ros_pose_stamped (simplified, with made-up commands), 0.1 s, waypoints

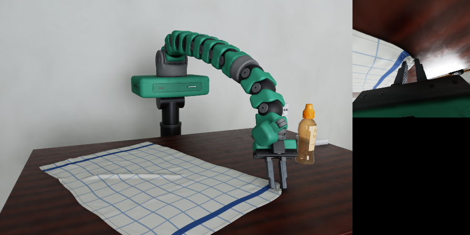R 881 23 17, 46 -18 -87, 37 93 0, 20. Camera 1467 -467 347, -93 32 -20, 33 95 -1
pose: {position: {x: 0.8807, y: 0.0227, z: 0.0166}, orientation: {x: 0.182, y: 0.950, z: -0.047, w: 0.250}}
gripper: {position: 0.0201}

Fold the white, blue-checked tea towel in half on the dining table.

pose: {position: {x: 0.8779, y: 0.0144, z: 0.0146}, orientation: {x: 0.183, y: 0.950, z: -0.048, w: 0.248}}
gripper: {position: 0.0052}
